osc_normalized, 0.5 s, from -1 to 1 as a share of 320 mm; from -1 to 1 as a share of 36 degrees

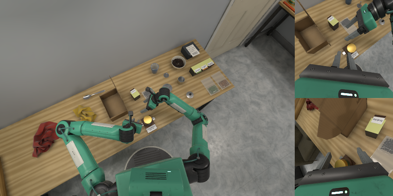R 522 -56 162, 1 66 -75, 83 -42 -36, 85. L 413 17 250, 46 -27 -85, -50 -87 0, 20. Base. Camera 194 -7 1221, 34 -8 -94, -24 -97 0

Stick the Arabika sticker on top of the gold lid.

[0.404, -0.015, -0.056, 0.249, 0.747, -0.264, -0.55, -0.001, 0.002, 0.023, 0.000, 0.000, 0.000, 0.63, 0.000, 0.000, 0.000]
